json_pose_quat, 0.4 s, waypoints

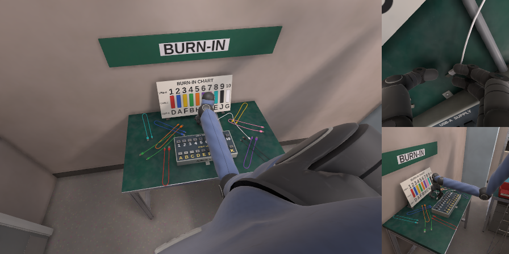R 695 -574 17, 0 0 -100, -92 -40 -1, 29, tips 0 -26 159, 15 25 160, -15 25 160. Base. Head -35 50. Camera 119 -51 951, 52 -36 -77, -57 -82 0
{"arm": {"position": [0.695, -0.574, 0.017], "rotation": [0.003, -0.836, 0.548, 0.000], "gripper": 0.029, "thumb": [0.000, -0.026, 0.159], "index": [0.015, 0.025, 0.160], "middle": [-0.015, 0.025, 0.160]}, "base": [0.000, 0.000, 0.000], "head": [-0.610, 0.874]}

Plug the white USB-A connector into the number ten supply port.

{"arm": {"position": [0.695, -0.574, 0.035], "index": [0.015, 0.024, 0.160]}, "base": [0.000, 0.000, 0.001], "head": [-0.607, 0.873]}
